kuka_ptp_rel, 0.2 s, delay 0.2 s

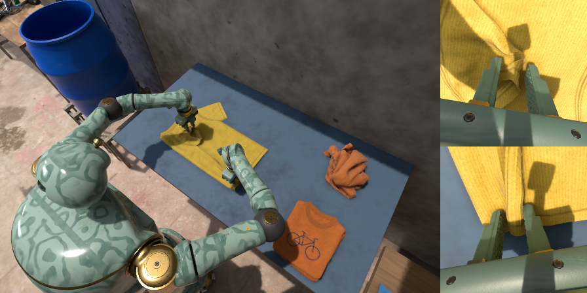R joints 91 36 -96 97 -128 95 -57, 507 -166 30, -1 0 -100, 100 -1 -1, 24. L joints 91 25 -93 66 114 -96 -20, 607 180 34, 0 0 -100, 100 -1 0, 29. Torso joints 266. Base. Camera 164 -438 1020, 38 37 -85, 60 -80 -8

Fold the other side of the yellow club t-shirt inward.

R: PTP_REL {A1 0.55, A2 -1.17, A3 0.12, A4 -3.04, A5 0.99, A6 0.19, A7 -2.12}
R: GRIP(46.6)
L: PTP_REL {A1 0.03, A2 -2.16, A3 0.77, A4 -4.81, A5 0.48, A6 -0.70, A7 -2.46}
L: GRIP(47.0)
